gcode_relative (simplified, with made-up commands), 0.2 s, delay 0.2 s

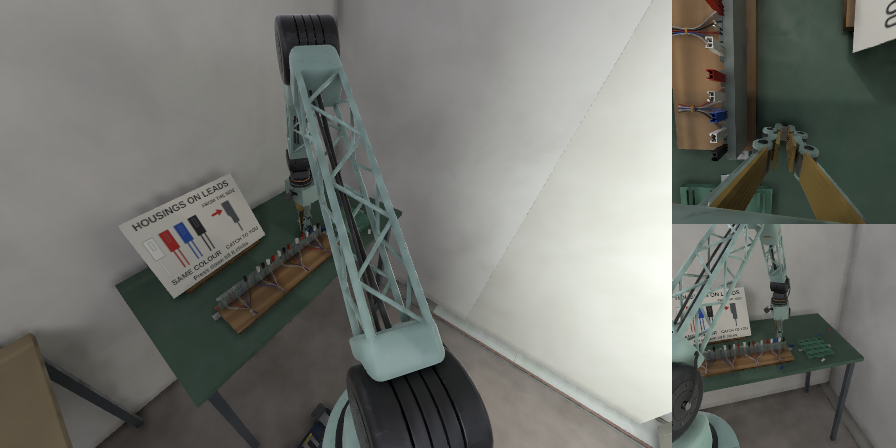R 736 -467 24, 0 0 -100, 99 -11 0, 10. Camera 35 145 820, 49 -58 -65, -76 -64 0

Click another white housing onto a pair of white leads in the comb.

G91 G1 X-0.8 Y-2.0 Z1.7 A3.6 B-0.3 C0.0 S24.5
